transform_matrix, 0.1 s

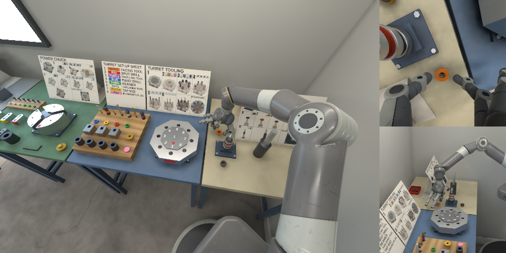R 507 478 898, -1 3 -100, -18 98 3, 49, tips 0 -37 176, 30 125 157, 0 35 178, -30 124 157. Base. Head 46 52. Camera -8 211 1636, 43 44 -79, 72 -70 0
matrix: -0.983 -0.184 -0.006 0.507 -0.184 0.982 0.034 0.478 -0.001 0.034 -0.999 0.898; gripper: 0.049; thumb: 0.000 -0.037 0.176; index: 0.030 0.125 0.157; middle: 0.000 0.035 0.178; ring: -0.030 0.124 0.157
base: 0.000 0.000 0.000
head: 0.801 0.908

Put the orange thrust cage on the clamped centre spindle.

matrix: -0.983 -0.186 -0.006 0.507 -0.186 0.982 0.034 0.478 -0.001 0.034 -0.999 0.886; gripper: 0.039; thumb: 0.000 -0.033 0.176; index: 0.030 0.124 0.157; middle: 0.000 0.030 0.178; ring: -0.030 0.124 0.158
